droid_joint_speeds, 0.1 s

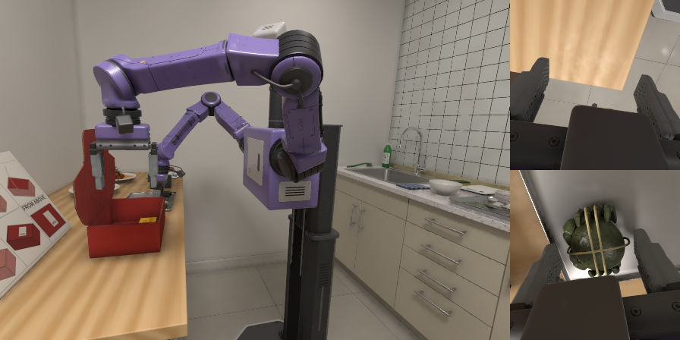R joints 144 37 16 117 -53 -50 64, 473 -276 36, 12 -2 -99, -11 -99 0, 80. L joints 157 41 28 98 -14 -95 -35, 491 279 244, 0 -9 -100, -100 -1 0, 94. Torso joints 707. Base. Camera 387 890 379, -28 -94 -18, -96 28 3

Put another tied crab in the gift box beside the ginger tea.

[0.00, 0.00, 0.00, 0.00, 0.00, 0.00, 0.00, 0.15, 0.00, 0.00, 0.00, 0.00, 0.00, 0.00, 0.00, 0.00, 0.000, 0.000, 0.000, 0.00]
